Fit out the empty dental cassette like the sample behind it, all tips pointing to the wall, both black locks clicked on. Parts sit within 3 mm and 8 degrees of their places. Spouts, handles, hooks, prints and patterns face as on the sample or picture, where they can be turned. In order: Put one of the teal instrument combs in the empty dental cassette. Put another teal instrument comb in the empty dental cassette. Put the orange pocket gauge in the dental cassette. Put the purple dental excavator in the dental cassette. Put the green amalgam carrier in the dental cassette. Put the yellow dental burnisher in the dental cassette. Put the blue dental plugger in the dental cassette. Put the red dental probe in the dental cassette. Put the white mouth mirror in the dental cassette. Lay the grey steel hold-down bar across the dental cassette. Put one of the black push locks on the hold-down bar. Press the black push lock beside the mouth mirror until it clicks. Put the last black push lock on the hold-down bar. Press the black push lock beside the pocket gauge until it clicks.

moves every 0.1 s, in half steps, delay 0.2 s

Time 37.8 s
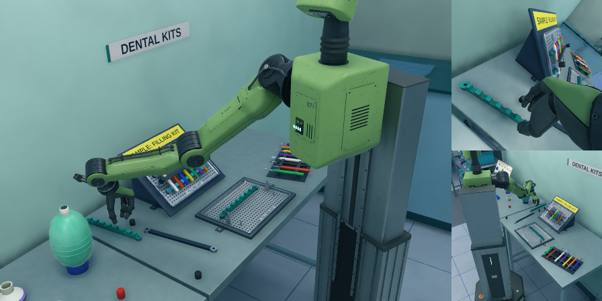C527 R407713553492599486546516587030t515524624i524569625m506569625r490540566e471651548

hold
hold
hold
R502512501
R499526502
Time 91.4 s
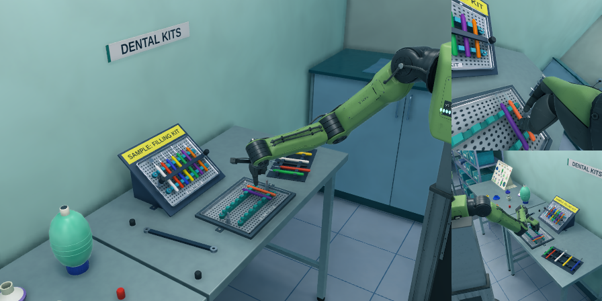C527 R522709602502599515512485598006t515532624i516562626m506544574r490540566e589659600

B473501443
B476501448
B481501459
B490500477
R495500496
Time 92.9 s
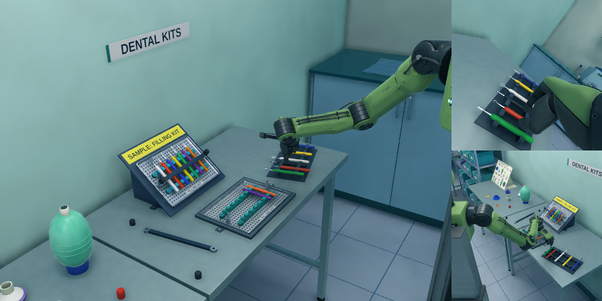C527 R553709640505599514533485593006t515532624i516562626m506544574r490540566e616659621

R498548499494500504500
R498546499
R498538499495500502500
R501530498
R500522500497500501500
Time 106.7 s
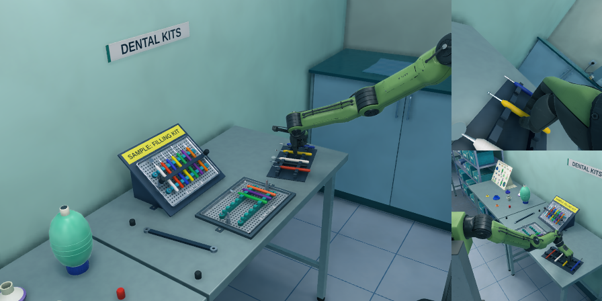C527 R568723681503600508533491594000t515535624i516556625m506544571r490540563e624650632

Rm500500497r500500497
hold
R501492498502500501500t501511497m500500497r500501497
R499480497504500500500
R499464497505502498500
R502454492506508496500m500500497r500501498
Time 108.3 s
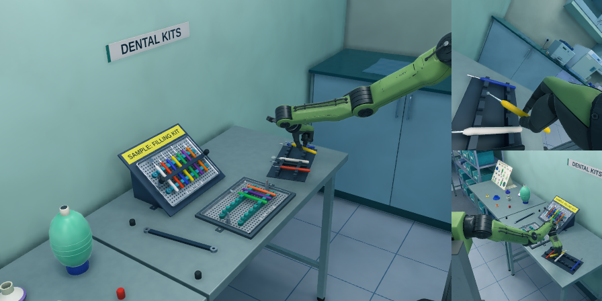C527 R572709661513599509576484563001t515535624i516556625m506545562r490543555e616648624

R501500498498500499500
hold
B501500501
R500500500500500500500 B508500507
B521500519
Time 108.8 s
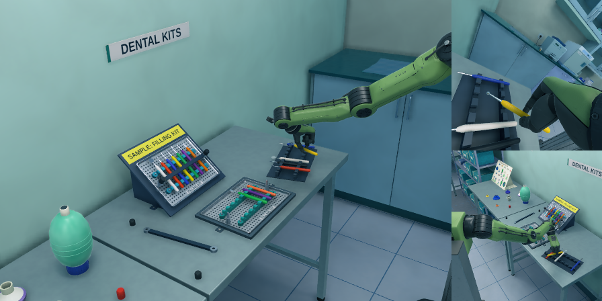C527 R573708659515599508578483560001t515535624i516556625m506545562r490543555e615647623

R495500496 B536501533
B548502543
B556502550
R498500495 B560503553
Rt502512496i502490497 B559503553
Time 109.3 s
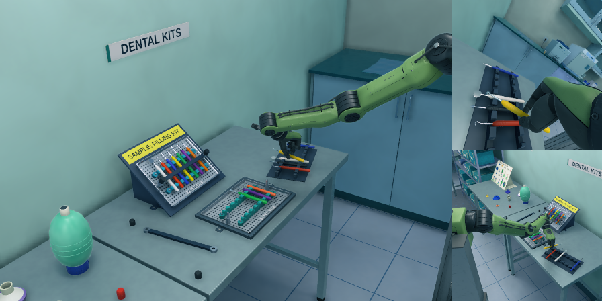C527 R547708637514599509572484568001t515535624i516556625m506545562r490543555e590647603

B554502548
B544502539
R503498503 B532501529
B516500515
R507496510
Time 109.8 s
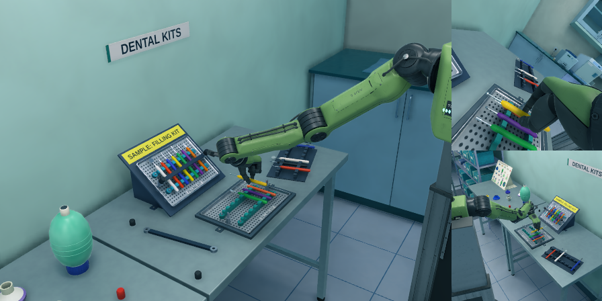C527 R511709594512598512558483579001t515535624i517557626m506545562r490543555e561647571

hold
hold
hold
hold
hold
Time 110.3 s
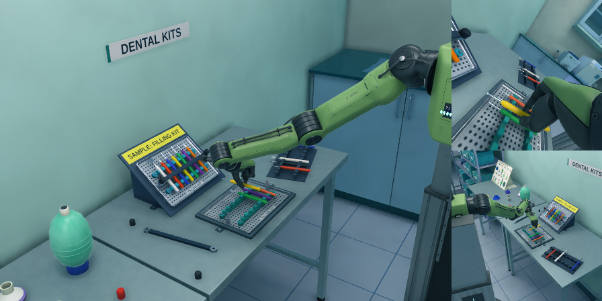C527 R509708592512599512558483580001t515535624i517557626m506545562r490543555e560647570

hold
hold
hold
hold
R504514495501500503500
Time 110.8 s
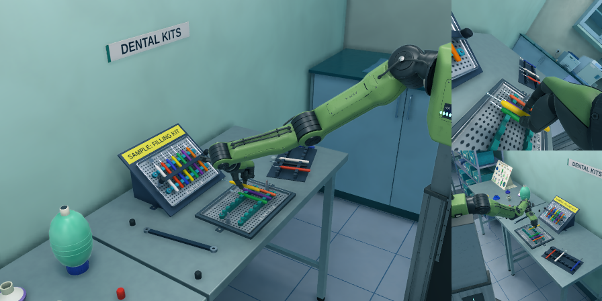C527 R509708592512599512558483580001t515535624i517557626m506545562r490543555e560647570

R510530493503502503500
R515542491502502505500
R515546491502502505500
R510544493499502506500
R503538497
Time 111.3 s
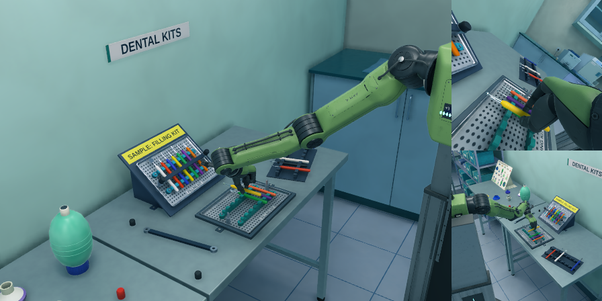C527 R511715590509599513559484579001t515535624i517557626m506545562r490543555e562650568

R500528500497500503500
R500520500t503510497i501489496
R501508498499500502500
R501502498
hold
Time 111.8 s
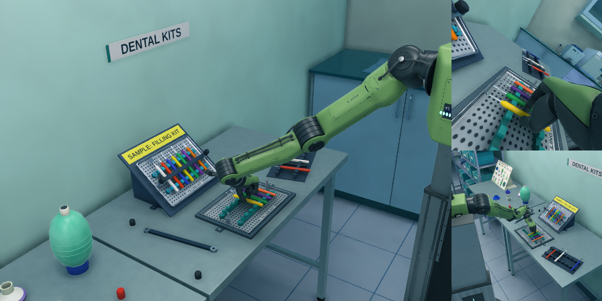C527 R512723590506599512560487579001t516535624i517557626m506545562r490543555e561650566

R500500500
hold
hold
R503498499
hold
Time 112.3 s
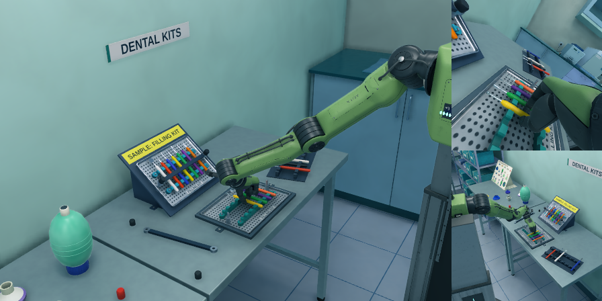C527 R512723590506599512560487579001t516535624i517557626m506545562r490543555e561650566

hold
hold
R500500500500500500500t501505498i501494498
Rt499500500i500499500
Rt500499500i500502500
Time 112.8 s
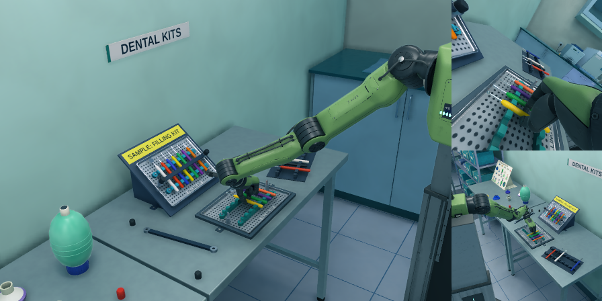C527 R512723590506599512560487579001t516535624i517557626m506545562r490543555e562651566

Rt500498500i499503500
Rt501498500
Ri500502500
Rt500499500i500503500m500499503r500499503
Rt499500500m500499504r500499505
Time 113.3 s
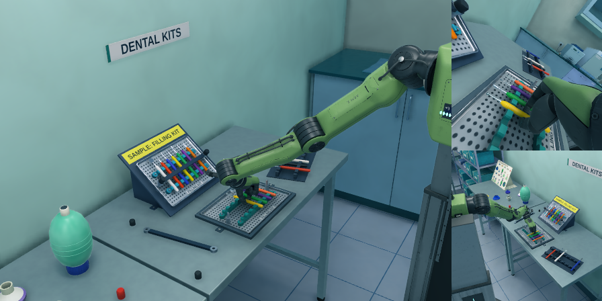C527 R512723590506599512560487579006t516532624i516560626m506545562r490543555e562651566

R501498498i499501500m500499508r500499506
Rm500500505r500499506
R500496500m500500503r500499505
R500496500m500500502r500499504
R500494500m500500502
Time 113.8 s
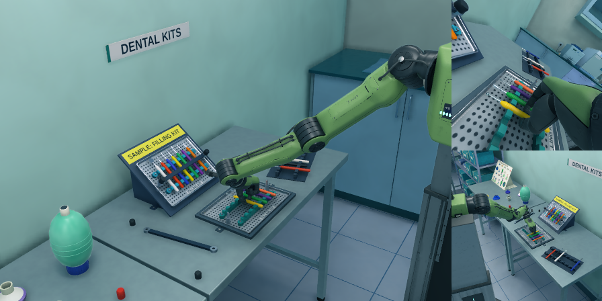C527 R512723589506599512560486579006t516532624i516562626m506544569r490541564e562651566

Rm500500502
R500496500500500500500m500500502
Rm500500502
Rm500500502
Rm500500502
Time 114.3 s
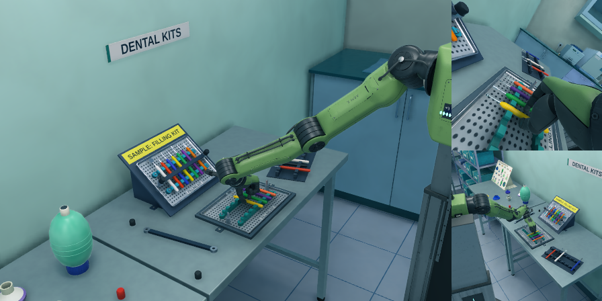C527 R512722589507599512560486579006t516532624i515562626m507543573r490541566e562651567

hold
R503492499501500498500
R501482498503500499500
R496466500503500497500
R490450502
R478444514499494497500
R464450536495482497500
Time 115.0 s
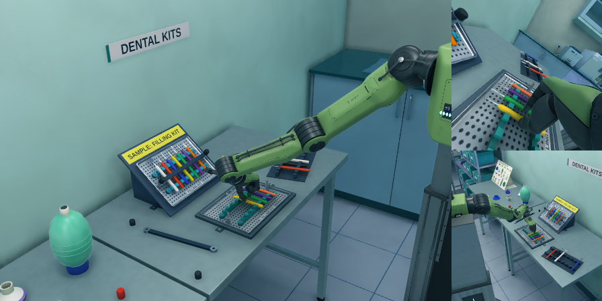C527 R511717590508599514560484579006t516532624i515562626m507543574r490541566e562650569

R455466554492468498500
R456488563493456501500
R463506562497448501500
R466512559501446503500
R468512551504448502500
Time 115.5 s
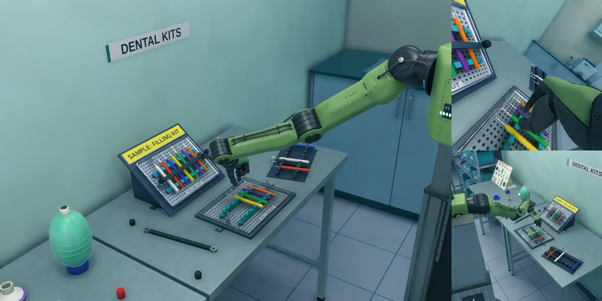C527 R501708601506599511537488592006t516532624i515562626m507543574r490541566e562647578

R470514546504450500500
R475514539504456500500
R481512531504466500500
R489508519504478502500
R495502506502490501500
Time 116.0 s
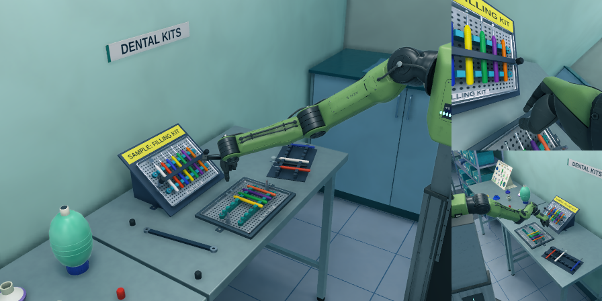C527 R493712614500599515494485599006t516532624i515562626m507543574r490541566e567648587

hold
hold
hold
B499500496
B494500486
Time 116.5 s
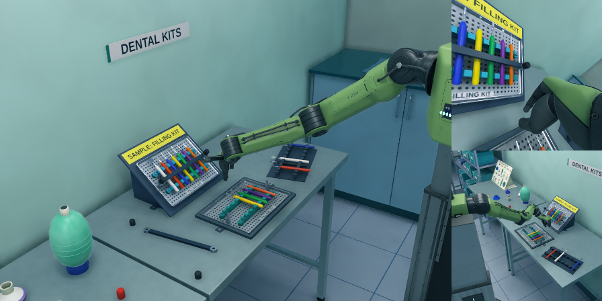C527 R492712615499599516487484598006t516532624i515562626m507543574r490541566e568648588

R502500501 B488500470
R504500506 B482501453
B477501440
R504500506 B473502431
B471502426
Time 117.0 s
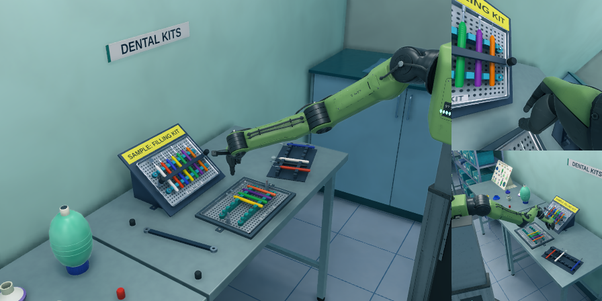C527 R505713635501599517497483599006t516532624i515562626m507543574r490541566e581648604

B470502423
R501498498 B471502427
B473502432
B477502442
B482501455
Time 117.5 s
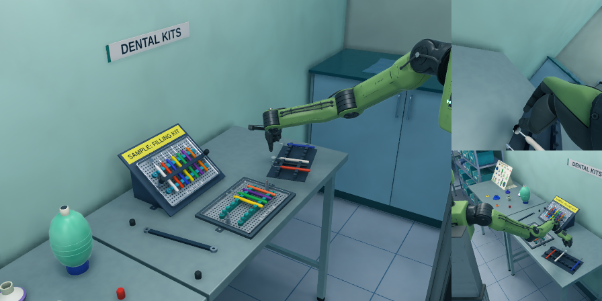C527 R550713681505599516522484596006t516532624i515562626m507543574r490541566e615648631

R497498497 B489501471
R495498496 B495501488
R494500493
R495500496
hold
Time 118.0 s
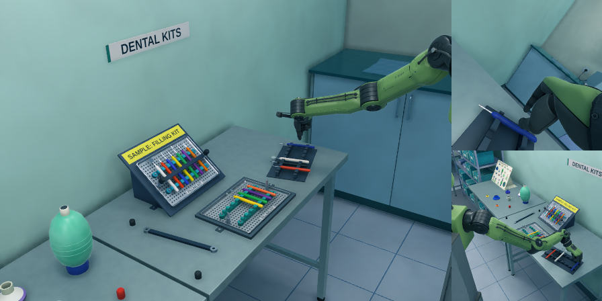C527 R574712698506599515534484593006t516532624i515562626m507543574r490541566e629648639

hold
hold
hold
hold
R500518500497500501500t500498500i500501499
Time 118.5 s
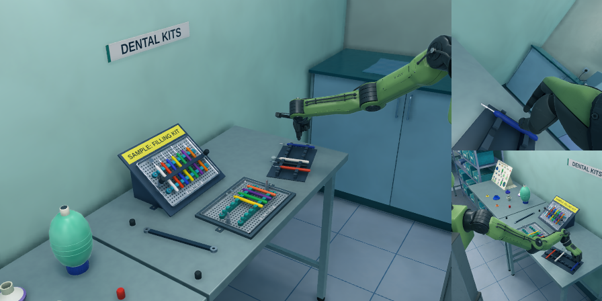C527 R573712697506599515533484593006t516532624i515562626m507543574r490541566e628648639

R504536502494500504500
R504544502494500504500i500502500
R500540500492500503500
R500532500494500504500
R500522500497500503500
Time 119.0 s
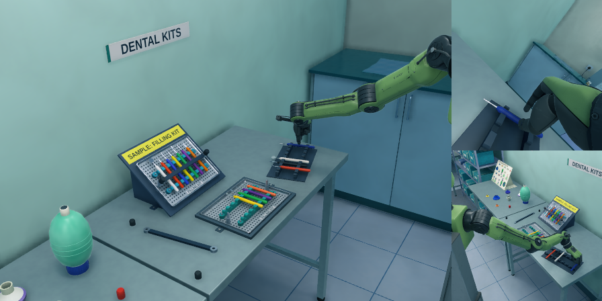C527 R574720698504599511533488594008t515530624i516563625m507544574r490541566e625649636

hold
hold
hold
Rt500505500i500495500
hold
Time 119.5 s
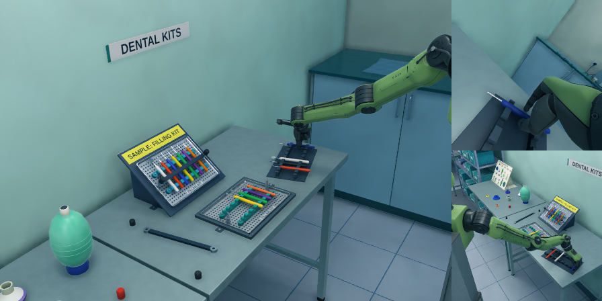C527 R574723698503600508533491594009t515530624i516564626m507544574r490541566e624649635

Ri500494500
R500500500t500504500i501494500
Rt500499500i501494500
Rt500503499i501496498
Rt500508497i501492496m500500497r500500498
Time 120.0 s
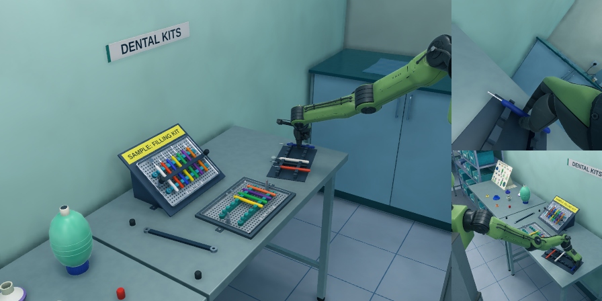C527 R574723698503600508533491594002t515534625i516558626m507544574r490541566e624649635

Rt501513496i502490496r500500497
Rm500500497
Rm500500497r500500497
Ri501490496m500500497r500500497
Rm500500497
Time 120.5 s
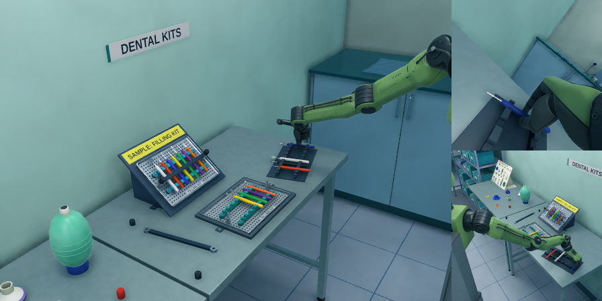C527 R574723698503600508534491594001t516534624i517557626m507544571r490541563e624649635

Rm500500497r500500497
R500494500
R500486500503500499500m500500497r500501497
R500470496506502496500
R500454491509506495500m500500497r500501498
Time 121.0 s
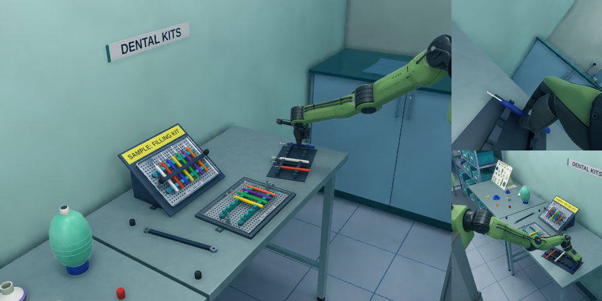C527 R574722698503600509534490594001t515534624i516556625m507544567r490541558e624649636

R501450478506518496500
R502458457501536498500
R502470437497550501500m500501498r499501499
R505478427497554501500
R506482424496554498500
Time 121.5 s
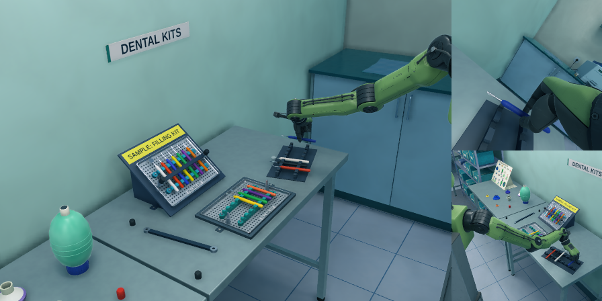C527 R574712690507599511554487583001t515534624i516556625m507544563r490542556e624649635

R505486421497554497500
R506488426500548496500
R505494436501536494500
R504498458500524496500
R502498481
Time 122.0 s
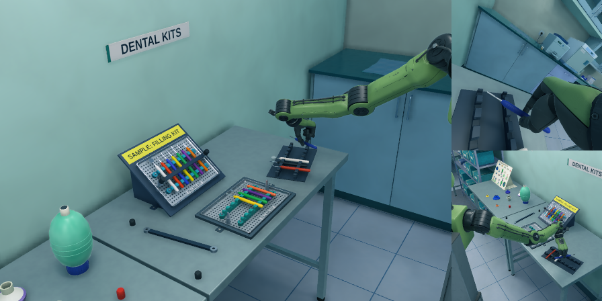C527 R576708670514599506584485552001t515534624i516556625m507545562r489543556e615648627

hold
hold
B500500501
R500500500500500500500 B500500509
B500500524
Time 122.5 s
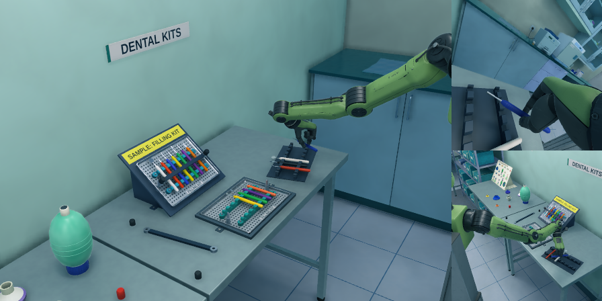C527 R576708668515599505586484548001t515534624i516556625m507545562r489543556e613648626

R497498497 B500500542
B500500556
B500500565
R500500496 B499500569
B499500569
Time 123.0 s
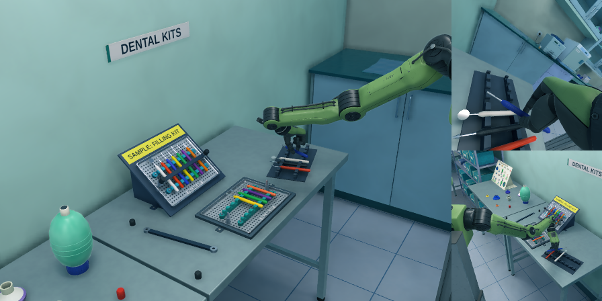C527 R557708648514599507578485561001t515534624i516556625m507545562r489543556e601648613

B499500564
B499500554
B499500539
R501500503 B499500523
R500500504t502512496i501491497 B502500508
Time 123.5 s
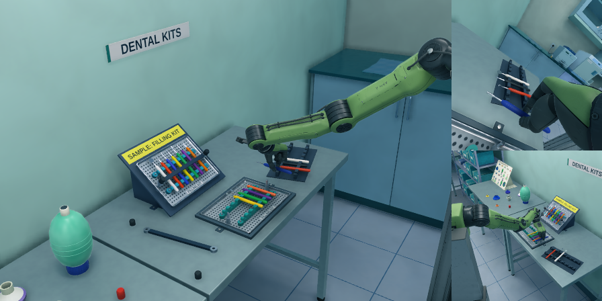C527 R539708617512599510563484576001t515534624i516556625m507545562r489543556e589648592

R501500507 B513500502
R499500502 B529500502
B544500501
B553499500
B557499502
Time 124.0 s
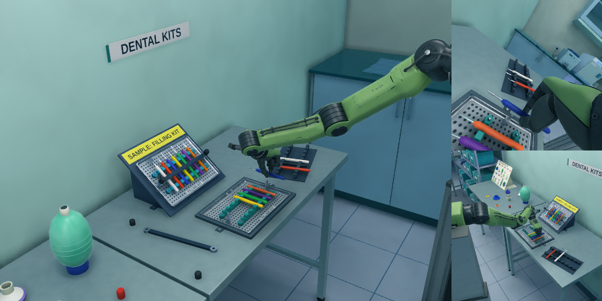C527 R528708606511599511559485579001t516535624i516557625m507545562r489543556e578648582

B555499503
B548499504
B535499502
B520499501
hold
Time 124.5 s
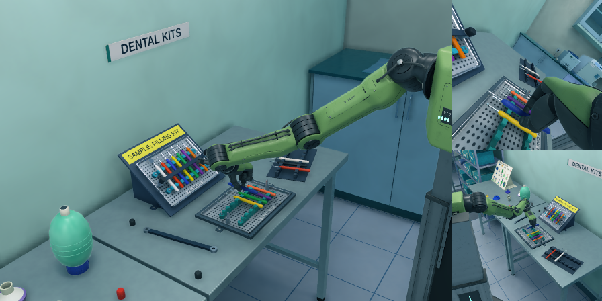C527 R504709585512599511558484580001t516535624i516557625m507545562r489543556e556648564

hold
hold
hold
hold
hold
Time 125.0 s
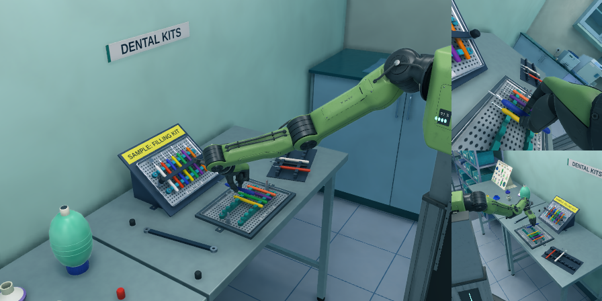C527 R504708586511599511558484580001t516535624i516557625m507545562r489543556e555648564

hold
hold
hold
hold
R506514496502498501500 B500500500
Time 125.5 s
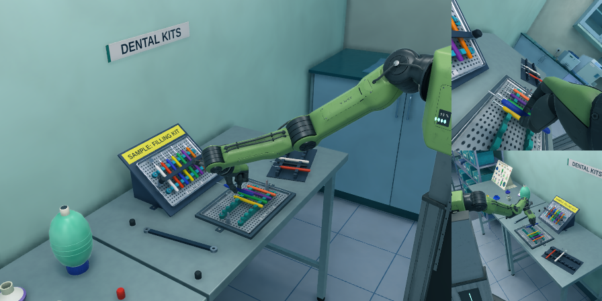C527 R503708585511599511558484580001t516535624i516557625m507545562r489543556e555648563

R513530495
R520542494502496501500
R520546494501496503500
R513544495
R505538498497500503500
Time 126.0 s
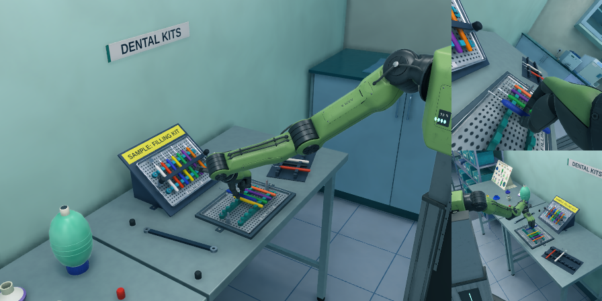C527 R507716584510599513556484581001t516535624i516557625m507545562r489543556e558652563

R500528500497500503500
R500520500
R500510500
hold
R498500499
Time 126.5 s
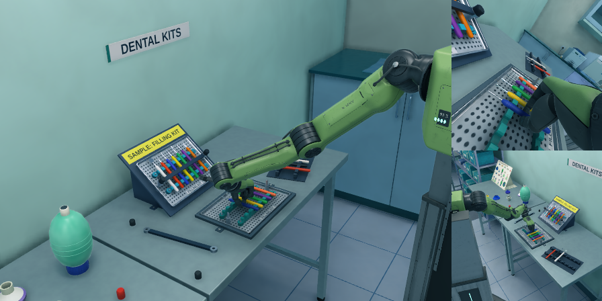C527 R508723584509599511556486582001t516535624i516557625m507545562r489543556e558652560

hold
R500500500500500500500t501508498i501492498
Rt500503499i500497499
Rt500499500i500501500
R501498498t500498500i500502500
R501496498t500498500i500502500
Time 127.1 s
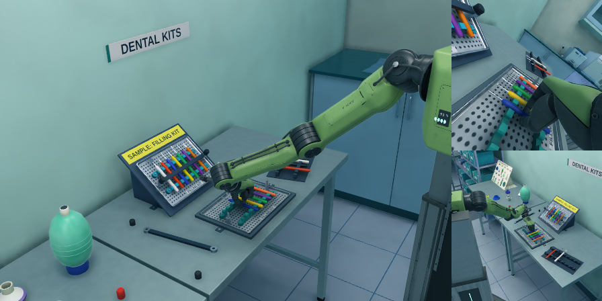C527 R507723584509599511556486582002t516534624i516557626m507545562r489543556e558652560

R500494500
R500494500i499502500m500500501
R500494500m500499505r500498504
R501496498500500500500m500499504r500499505
Rm500499507r501499505
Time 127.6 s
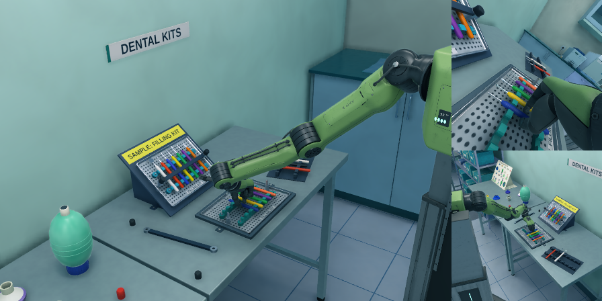C527 R507722584509599511556486582005t516532624i515560626m507545563r489543556e558652561

Rm499500504r501499506
hold
Rt499500500m500500502r500499504
R500498500m500500502
R500488500501500498500m500500502
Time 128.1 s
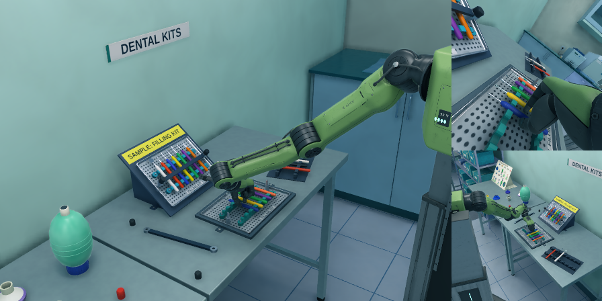C527 R507722584509599511556486582006t516532624i515561626m506544570r490540564e558652561

R500474500503500499500m500500502
R495460502503500497500m500500502
R488448503502498496500m500500502
R477446507497490497500
R473452512496480498500
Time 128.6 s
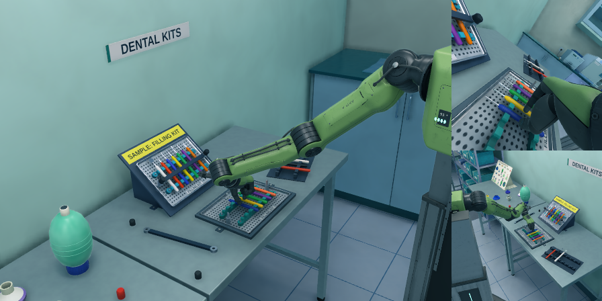C527 R507716584510599513556484582005t515532624i515561626m506543573r490540566e558652563

R480472511497466501500i500501500
R490492507499454502500
R499502502501450503500
R502502501500454504500
R500504500501464503500
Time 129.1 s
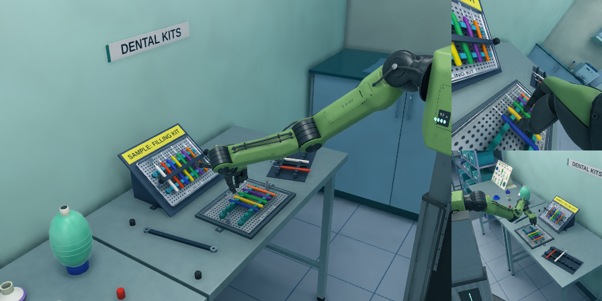C527 R502708586507599513531486594006t515532624i515562626m506544574r490540566e564654572

R500504500501474503500
R498502499501486503500
R500500500500494500500
hold
hold
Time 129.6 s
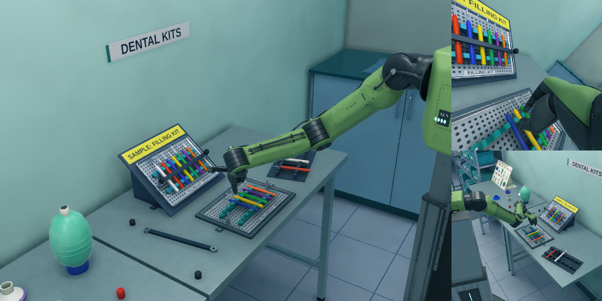C527 R502709586501599515506485599006t515532624i515562626m506544574r490540566e569656578

B499500499
B492500492
B478500480
B463501465
R509496509499502502500 B450502453
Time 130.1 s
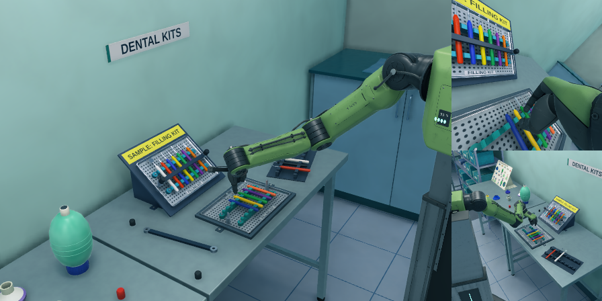C527 R503709589502599515507485599006t515532624i515562626m506544574r490540566e574656583

B443503446
B441503446
B445503450
B453502457
B465501469
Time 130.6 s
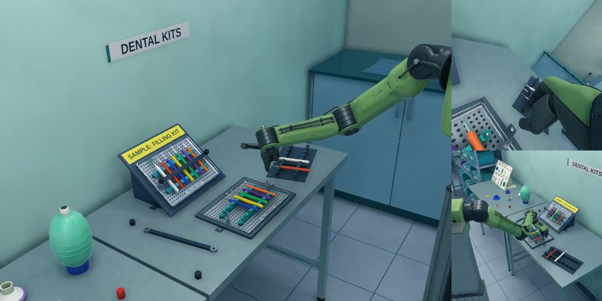C527 R542708631504599514526485596006t515532624i515562626m506544574r490540566e610656613

B481501483
R494502495
hold
hold
hold
